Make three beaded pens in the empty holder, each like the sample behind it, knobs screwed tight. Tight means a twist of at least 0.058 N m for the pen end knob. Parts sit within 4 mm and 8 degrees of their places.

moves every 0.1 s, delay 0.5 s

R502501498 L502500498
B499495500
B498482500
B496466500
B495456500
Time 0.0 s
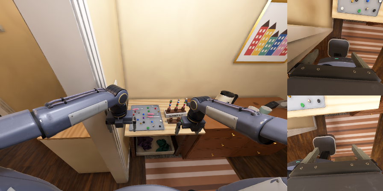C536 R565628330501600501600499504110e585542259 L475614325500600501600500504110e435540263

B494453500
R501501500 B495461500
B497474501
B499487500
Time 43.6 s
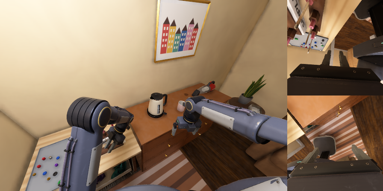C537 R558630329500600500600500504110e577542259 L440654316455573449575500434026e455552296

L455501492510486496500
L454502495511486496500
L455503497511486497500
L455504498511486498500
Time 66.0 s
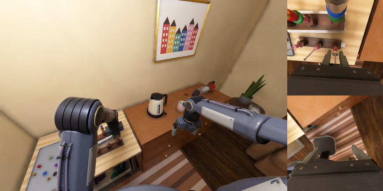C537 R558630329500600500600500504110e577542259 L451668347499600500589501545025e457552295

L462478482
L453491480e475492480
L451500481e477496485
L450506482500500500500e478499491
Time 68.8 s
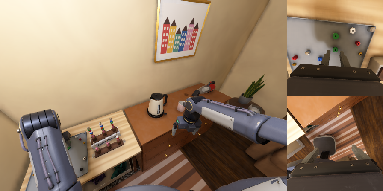C537 R558630329500600500600499504110e578542259 L357683339500600500589500545031e407575306

L500518500501500500500
L500512499
L501505499
L501501499
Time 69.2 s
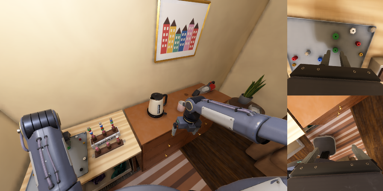C537 R558630329500600500600499504110e578542259 L357686339500600499589500545031e406576307

hold
L500501499500500500469
hold
hold
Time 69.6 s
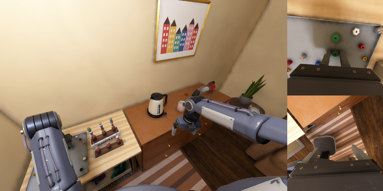C537 R558630329500600500600499504110e578542259 L357691339500600500589500545031e405579308

hold
hold
hold
L501491499
L501474499
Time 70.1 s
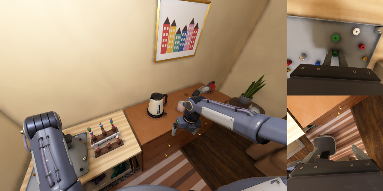C537 R558630329501600500600499504110e578542259 L357691339500600500589500545020e405580308

L505461497
L514454493
L524455489
L533460488
L541465489e530465475
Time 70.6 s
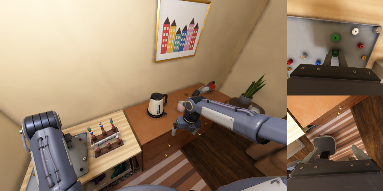C537 R558630329501600500600499504110e578542259 L357686339500600500589500545020e406576306

L545470490e530469474
L548475493e527473472
L549477496e524476472
L550480499e522480473
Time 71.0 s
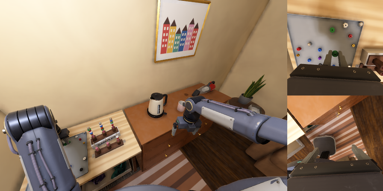C537 R558630329501600500600499504110e578542259 L367666335500600501589500545020e415560297

L552482502e519484475
L552484504e517488478
L552486507e516491483
L554488509e517494488
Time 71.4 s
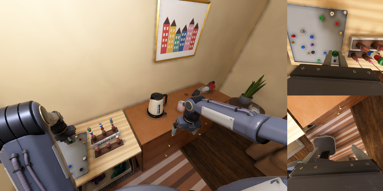C537 R558630329501600500600499504110e578542259 L387654332500600501589500545020e427548285

L553491512e518496494
L552494514e519498501
L551497516e522500506
L552503518
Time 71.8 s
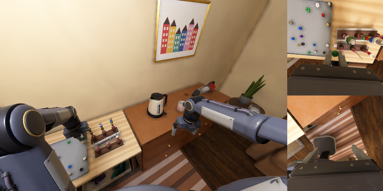C537 R558630329501600500600499504110e578542260 L410646334500600500589500545020e435542276

L549511519
L540519517
L524525511
L511521505
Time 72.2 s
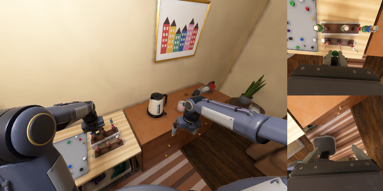C537 R558630330500600500600499504110e577542260 L433643340499600500589500545020e444542276

L503510501
hold
L499501499
hold
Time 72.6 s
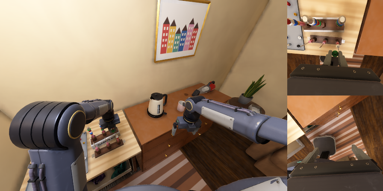C537 R558630329500600500600500504110e577542259 L450650347499600500589501545020e454545285

L499502499
L499503499
L499505499
L500505499
L500505499
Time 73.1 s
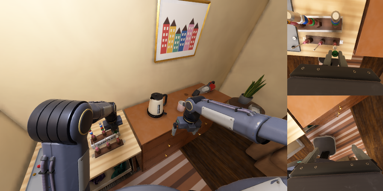C537 R558630329500600500600500504110e577542259 L451653348500600500589500545020e455546287

L500505499
L499505499
hold
hold
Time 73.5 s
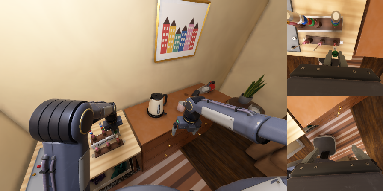C537 R558630329500600500600500504110e577542259 L451654348500600500589500545020e455547287

hold
L500510498
L500519499
L500521499
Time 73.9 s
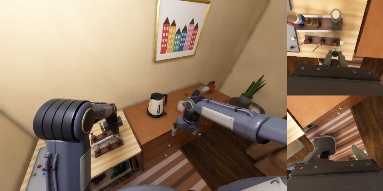C537 R558630329500600500600500504110e577542259 L451656348500600500589500545020e455547288

L500518499499500499510
L500511499500501499509
hold
L500500499500500500500
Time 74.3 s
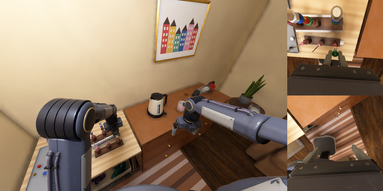C537 R558630329500600501600500504110e577542259 L451660348500600500589500545020e456549291

hold
hold
L499498499
L499485499
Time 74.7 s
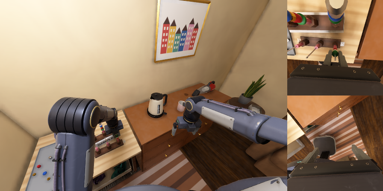C537 R558630329500600500600500504110e577542259 L451665348501600500590500545027e456550294

L499470499500500500494
L495458498500502500500
L488456495500504500500e488484470
L473469490500506500500
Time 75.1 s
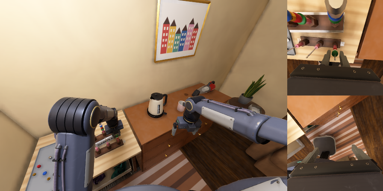C537 R558630329500600500600500504110e577542259 L451664347501600499589500545029e456550293

L459484485500507500500
L452498481500508500500
L452505479500509500500
L453509478500510501500
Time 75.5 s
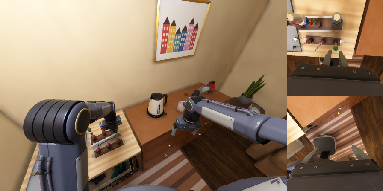C537 R558630329500600500600500504110e577542259 L449647347501600500591500542023e452544283

L454511477500510501500
L454513476500510500500
L454514475500511500500
L456514475500511501500
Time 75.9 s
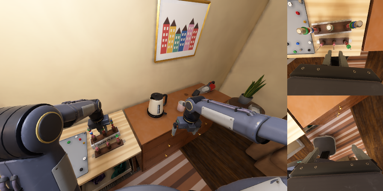C537 R558630329500600500600500504110e577542259 L429644340501600500595499531023e440542276

L457514475500511501500
L456514473500511500500
L457515473500511500500
L458516473500511501500
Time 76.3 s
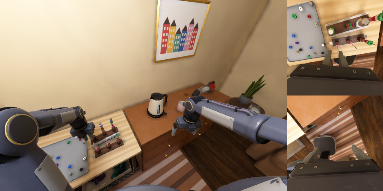C537 R558630329500600500600500504110e577542259 L409649330501600500599499515023e430542273

L459517472500511501500
L460518472500510500500
L460519471500510500500
L461521471500510501500
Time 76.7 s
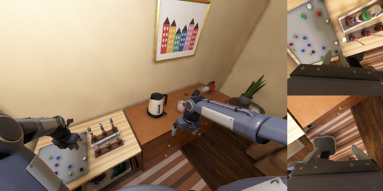C537 R558630330500600500600500504110e578542260 L390655319501600500600499498023e423544272

L463525471500509501500
L467530475500508501500
L472535477500507501500e475521512
L483533485501505500500
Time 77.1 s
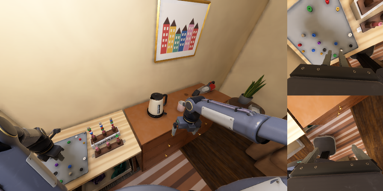C537 R558630330500600500600500504110e578542260 L372663307501600499598499483023e414548275

L492527492
L498516496500501501500
L500505499
hold
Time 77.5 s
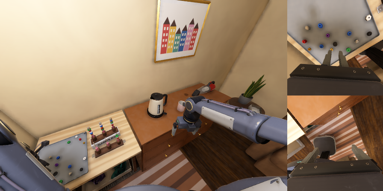C537 R558630330500600501600500504110e578542260 L357676296500600499596499470023e403557280

hold
hold
hold
hold
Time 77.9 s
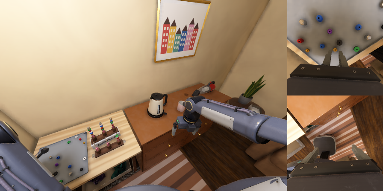C537 R558630330500600500600499504110e578542260 L355683294500600499595500468023e398562282

L502500500
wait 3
L500509499
L500517499
L500519499
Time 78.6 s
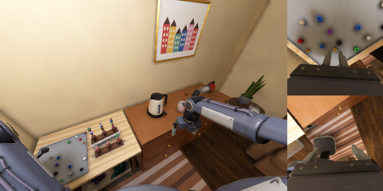C537 R558630330501600500600499504110e578542260 L355683294500600499595500468023e398562282

L500516499501500500500
L501510499
hold
hold
L501500499500500500477
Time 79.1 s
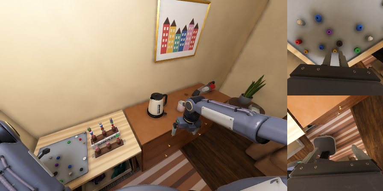C537 R558630330500600500600499504110e578542260 L355688294500600499595500468023e396565284

hold
hold
hold
hold
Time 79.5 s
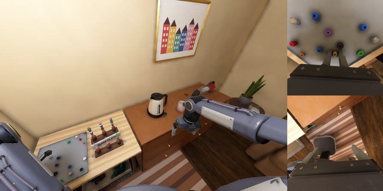C537 R558630330501600500600499504110e578542260 L355691294500600500595500468023e394567284

hold
L500498499
L500484499
L501467501
L507456507
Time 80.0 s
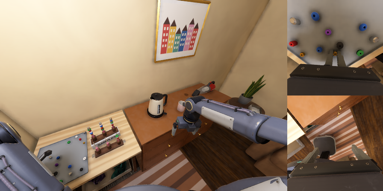C537 R558630330501600500600499504110e578542260 L355691294500600500595500468012e394567284

L514455514
L522461523500498499500
L530468529500496499500
L536475531500495500500e528483494
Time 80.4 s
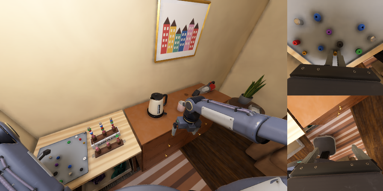C537 R558630329501600500600499504110e578542260 L355684294500600500595500468012e398562282

L540479532500494500500
L543482531500493500500
L543484528500492499500
L545484528500491499500
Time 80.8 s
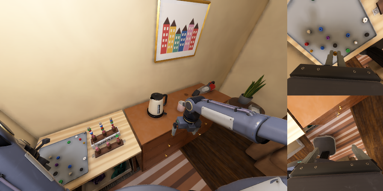C537 R558630330501600500600499504110e578542260 L364666304500600500596500471012e410551277

L546485528500490500500
L545487526500490500500
L546488524500490499500
L548488523500490499500
